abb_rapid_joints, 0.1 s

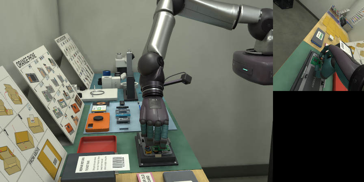R joints 10 76 58 89 -45 25 -40, 486 342 34, 0 1 -100, 2 100 1, 19, tips 17 23 107, 17 70 108, 7 44 72, -10 40 63, -22 39 58. Torso joints 720. Base. Camera 589 1148 406, -5 -97 -25, -100 6 -2
MoveAbsJ [9.9,76.0,57.8,88.8,-45.3,25.4,-40.5], vmax, fine, tool0;
g_MoveTo 19.2;
Set_thumb [17.0,22.9,107.0];
Set_index [17.3,70.2,108.0];
Set_middle [6.5,43.9,71.5];
Set_ring [-9.6,40.4,63.5];
Set_little [-22.0,39.4,57.6];
Set_torso [720.0];
Set_base [0.0,0.0,0.0];

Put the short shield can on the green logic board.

MoveAbsJ [10.1,75.5,58.2,88.9,-45.0,25.9,-40.4], vmax, fine, tool0;
g_MoveTo 19.4;
Set_thumb [16.9,23.1,107.0];
Set_index [17.3,70.3,108.1];
Set_middle [6.5,43.9,73.1];
Set_ring [-9.7,41.1,64.6];
Set_little [-21.0,39.5,58.5];
